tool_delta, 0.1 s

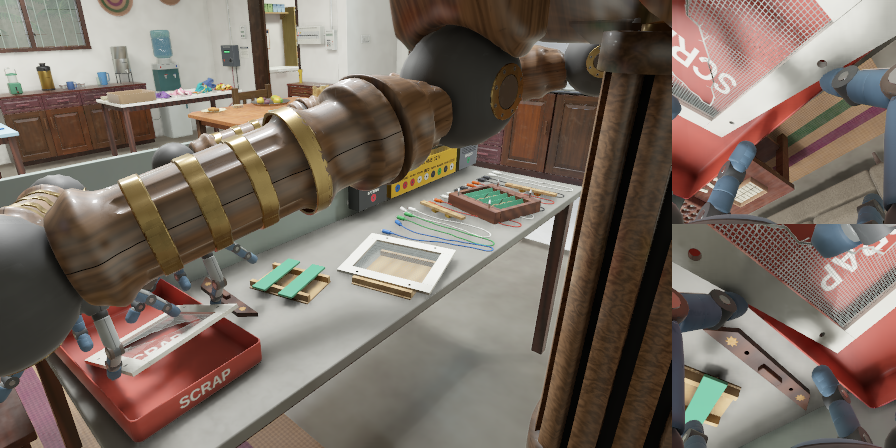R -306 504 827, 1 100 2, -75 0 66, 90, tips 0 -55 179, 146 0 157, 0 55 179, -146 0 158. L -424 505 626, -2 100 -1, 75 0 -66, 90, tips 0 55 178, 146 0 157, 0 -55 179, -143 0 160. Base. Camera 1397, -1 39 92, 100 3 0

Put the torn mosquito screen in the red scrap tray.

R502497511500501501501t500499500i500500500m500500500 L500497511500500498498t500499500i500500501m500500500r497500497 B500500500
